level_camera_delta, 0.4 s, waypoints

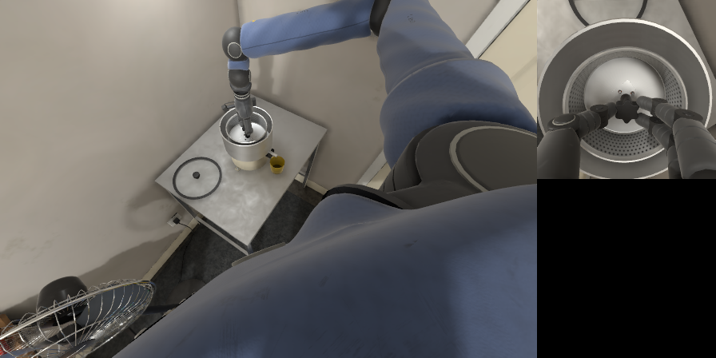R -100 719 664, -1 100 5, -29 -5 96, 29, tips 0 -27 176, 15 25 177, -15 25 177. Base. Camera 933, 0 88 48, 100 0 0

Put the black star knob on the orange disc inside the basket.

R500503500499480500508t500495500i500505500m500505500 B500500500
